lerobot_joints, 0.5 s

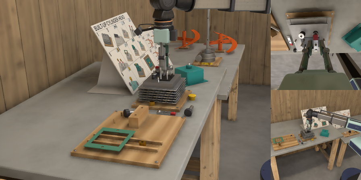R joints -47 95 149 145 0 -94 -134, 564 549 115, 0 0 -100, 2 -100 0, 22. Torso joints 604. Base. Camera 205 1755 446, 35 -88 -32, -94 -35 -4
{"j1.pos": -46.9, "j2.pos": 94.6, "j3.pos": 149.1, "j4.pos": 145.2, "j5.pos": -0.1, "j6.pos": -94.5, "j7.pos": -134.1, "grip.pos": 23, "t1.pos": 604.0, "forward.pos": 0.0, "left.pos": 0.0, "turn_left.pos": 0.0}

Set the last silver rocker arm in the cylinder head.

{"j1.pos": -49.4, "j2.pos": 97.3, "j3.pos": 160.2, "j4.pos": 156.4, "j5.pos": -0.1, "j6.pos": -97.2, "j7.pos": -131.6, "grip.pos": 20, "t1.pos": 604.0, "forward.pos": 0.0, "left.pos": -0.1, "turn_left.pos": 0.0}
